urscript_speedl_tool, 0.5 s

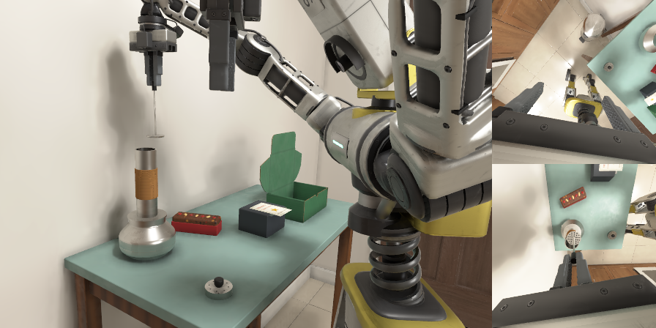R -237 -22 909, 1 100 0, 93 -1 -37, 10. L -30 -14 460, 0 100 0, 3 0 100, 110. Base. Camera 440, 1 20 98, 100 -3 0

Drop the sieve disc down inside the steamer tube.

speedl(in_tool([-0.043, -0.020, 0.018, 0.01, 0.00, 0.08]), a=5) # right
rq_move(254) # right
speedl(in_tool([0.000, 0.000, 0.000, 0.00, 0.00, 0.00]), a=5) # left
rq_move(0) # left
set_base([0.000, 0.000, 0.000])
